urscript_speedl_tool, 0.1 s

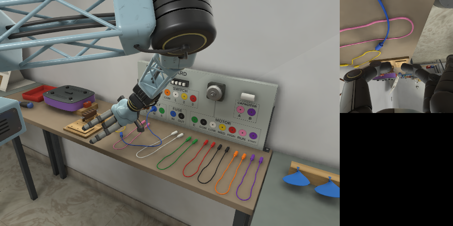R -235 531 904, -59 74 33, -60 -12 -79, 22, tips 0 -24 158, 30 124 157, 0 21 160, -30 125 157. Camera 601, 1 45 89, 100 -2 0

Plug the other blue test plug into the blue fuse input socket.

speedl(in_tool([0.020, -0.046, 0.025, 0.46, -0.12, 0.41]), a=5)
rq_move(219)
set_thumb([0.000, 0.000, 0.000])
set_index([0.000, 0.000, 0.000])
set_middle([0.000, 0.000, 0.000])
set_ring([0.000, 0.000, 0.000])
